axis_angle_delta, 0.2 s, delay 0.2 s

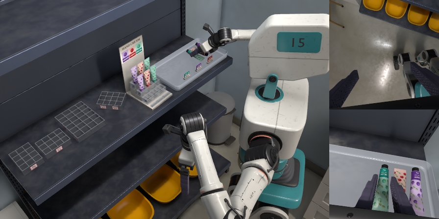R 487 -485 1026, 65 -29 -70, -41 -91 0, 31. L 269 331 1106, 0 0 -100, 0 -100 0, 128. Base. Camera 93 974 2079, 27 -66 -70, -94 -33 -4

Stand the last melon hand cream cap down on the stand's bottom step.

right position: 0.0 0.1 -0.3; rotation: -0.42 0.91 0.07 0.4; gripper: 1.9
left position: 0.0 0.0 0.0
base: 0.0 0.0 0.0
